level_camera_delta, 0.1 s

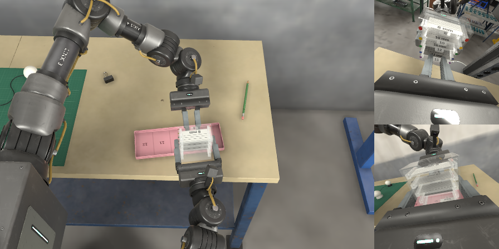R 26 860 521, -13 0 99, 99 0 13, 90. L 21 873 562, 11 42 -90, -99 0 -12, 19. Camera 1009, 0 83 56, 100 0 0

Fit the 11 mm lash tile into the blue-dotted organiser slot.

R500500500500500500490 L501500488500500500481
